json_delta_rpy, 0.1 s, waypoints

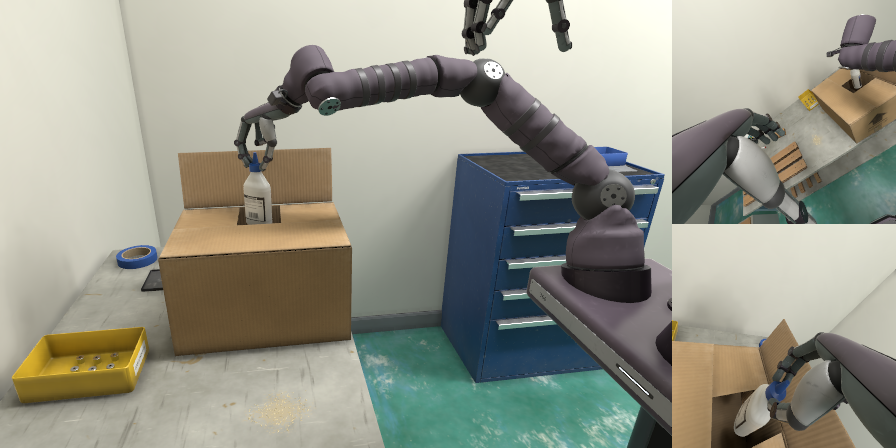R 795 -388 358, 16 -3 -99, 77 -62 15, 22, tips 15 22 139, 24 59 141, 6 59 140, -9 36 57, -23 36 52. L 414 6 610, 0 0 -100, -100 0 0, 114, tips 15 24 137, 21 -109 141, 4 -109 141, -13 -110 136, -28 -111 118. Camera 753 611 612, -13 -92 -38, -99 14 0

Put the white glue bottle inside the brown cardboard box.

{"right": {"position": {"x": 0.6, "y": -0.2, "z": -40.3}, "rotation": {"roll": -0.5, "pitch": 0.1, "yaw": -13.5}, "grip": 0.07, "thumb": {"thumb_x": 1.3, "thumb_y": 15.1, "thumb_z": -3.5}, "index": {"index_x": -2.0, "index_y": -7.2, "index_z": -2.4}, "middle": {"middle_x": -0.6, "middle_y": -6.2, "middle_z": -2.5}, "ring": {"ring_x": 0.0, "ring_y": -0.6, "ring_z": 0.4}, "little": {"little_x": -0.2, "little_y": -0.8, "little_z": 0.8}}, "left": {"position": {"x": 0.2, "y": 0.4, "z": 0.1}, "rotation": {"roll": -0.1, "pitch": -0.1, "yaw": 0.0}}}
